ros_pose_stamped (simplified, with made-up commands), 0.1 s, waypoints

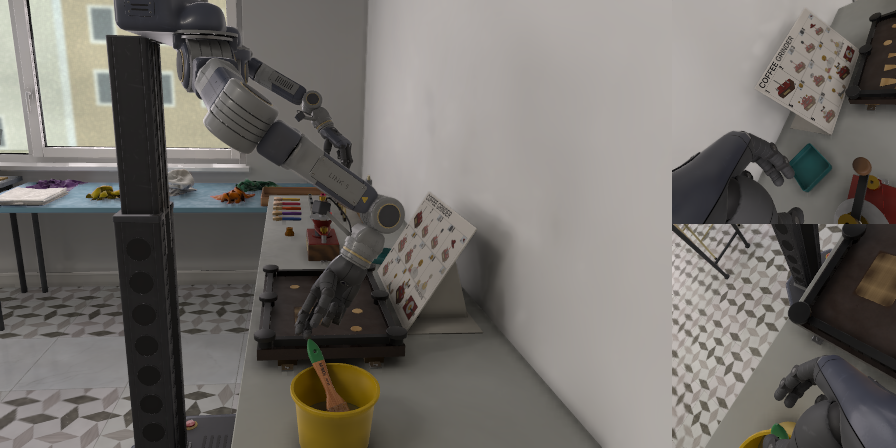R 283 -514 154, -40 -74 -54, -33 66 -67, 36, tips 15 21 124, 24 72 125, 7 72 126, -10 40 66, -22 39 60. L 411 340 291, 0 0 -100, -76 64 0, 30, tips 15 -24 124, 24 -69 126, 6 -69 125, -10 -40 66, -21 -39 60. Base. Camera 238 -1315 555, 10 96 -26, 99 -10 2
right_pose: {position: {x: 0.2830, y: -0.5138, z: 0.1543}, orientation: {x: 0.067, y: -0.874, z: 0.405, w: 0.259}}
right_gripper: {position: 0.0361}
right_thumb: {thumb_x: 0.0152, thumb_y: 0.0213, thumb_z: 0.1243}
right_index: {index_x: 0.0240, index_y: 0.0723, index_z: 0.1253}
right_middle: {middle_x: 0.0068, middle_y: 0.0725, middle_z: 0.1259}
right_ring: {ring_x: -0.0101, ring_y: 0.0401, ring_z: 0.0656}
right_little: {little_x: -0.0216, little_y: 0.0389, little_z: 0.0597}
left_pose: {position: {x: 0.4114, y: 0.3398, z: 0.2906}, orientation: {x: 0.422, y: -0.907, z: -0.001, w: 0.001}}
left_gripper: {position: 0.0302}
left_thumb: {thumb_x: 0.0152, thumb_y: -0.0242, thumb_z: 0.1243}
left_index: {index_x: 0.0236, index_y: -0.0694, index_z: 0.1256}
left_middle: {middle_x: 0.0064, middle_y: -0.0695, middle_z: 0.1253}
left_ring: {ring_x: -0.0100, ring_y: -0.0401, ring_z: 0.0658}
left_little: {little_x: -0.0215, little_y: -0.0389, little_z: 0.0595}
base: {forward: 0.0000, left: 0.0000, turn_left: 0.000}

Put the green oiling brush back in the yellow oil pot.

right_pose: {position: {x: 0.2645, y: -0.5104, z: 0.1701}, orientation: {x: 0.062, y: -0.869, z: 0.408, w: 0.272}}
right_gripper: {position: 0.0363}
right_thumb: {thumb_x: 0.0154, thumb_y: 0.0217, thumb_z: 0.1242}
right_index: {index_x: 0.0239, index_y: 0.0726, index_z: 0.1253}
right_middle: {middle_x: 0.0068, middle_y: 0.0725, middle_z: 0.1258}
right_ring: {ring_x: -0.0101, ring_y: 0.0401, ring_z: 0.0653}
right_little: {little_x: -0.0217, little_y: 0.0397, little_z: 0.0588}
left_pose: {position: {x: 0.4107, y: 0.3398, z: 0.2909}, orientation: {x: 0.420, y: -0.908, z: 0.001, w: 0.002}}
left_gripper: {position: 0.0305}
left_thumb: {thumb_x: 0.0151, thumb_y: -0.0238, thumb_z: 0.1245}
left_index: {index_x: 0.0236, index_y: -0.0693, index_z: 0.1256}
left_middle: {middle_x: 0.0065, middle_y: -0.0701, middle_z: 0.1256}
left_ring: {ring_x: -0.0100, ring_y: -0.0401, ring_z: 0.0662}
left_little: {little_x: -0.0212, little_y: -0.0393, little_z: 0.0594}
base: {forward: 0.0000, left: -0.0003, turn_left: 0.000}
